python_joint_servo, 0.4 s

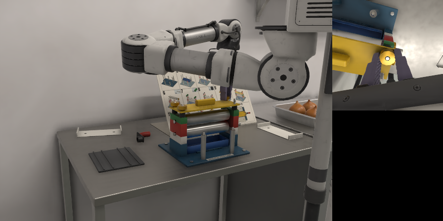R joints -3 94 75 130 -103 -98 70, 403 -315 173, 0 0 -100, -31 -95 0, 25. Torso joints 687. Base. Camera 266 776 400, 30 -92 -25, -95 -31 0
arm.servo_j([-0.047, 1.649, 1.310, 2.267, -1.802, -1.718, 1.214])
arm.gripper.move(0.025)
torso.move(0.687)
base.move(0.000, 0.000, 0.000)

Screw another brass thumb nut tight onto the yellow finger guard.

arm.servo_j([-0.053, 1.665, 1.314, 2.267, -1.811, -1.706, 2.145])
arm.gripper.move(0.000)
